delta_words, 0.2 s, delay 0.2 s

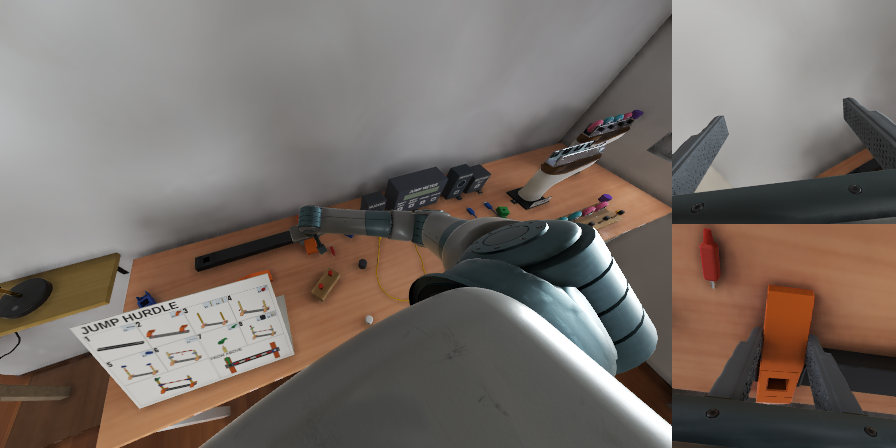R -107 752 494, -14 93 34, -94 -1 -35, 46. L -632 167 -21, -3 13 99, 99 16 0, 128. Base. Head -34 53. Camera 783, 0 80 61, 100 0 0

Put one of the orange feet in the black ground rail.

R right 1 down 3 tipright 1 open 23 L away 1 B500500500 E501500
